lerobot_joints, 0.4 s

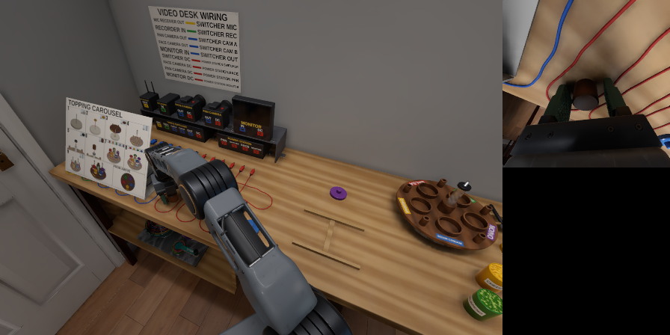R joints -12 59 56 0 65 13, 653 123 18, 0 1 -100, -2 -100 -1, 54. Torso joints 475. Base. Camera 15 128 660, 67 -34 -66, -46 -89 0
{"j1.pos": -11.6, "j2.pos": 59.1, "j3.pos": 56.4, "j4.pos": 0.4, "j5.pos": 64.6, "j6.pos": 12.6, "grip.pos": 57, "t1.pos": 474.9, "forward.pos": 0.0, "left.pos": 0.0, "turn_left.pos": 0.0}

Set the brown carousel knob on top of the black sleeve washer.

{"j1.pos": -11.6, "j2.pos": 59.1, "j3.pos": 56.3, "j4.pos": 0.4, "j5.pos": 64.7, "j6.pos": 12.6, "grip.pos": 27, "t1.pos": 474.9, "forward.pos": 0.3, "left.pos": 0.0, "turn_left.pos": 0.0}
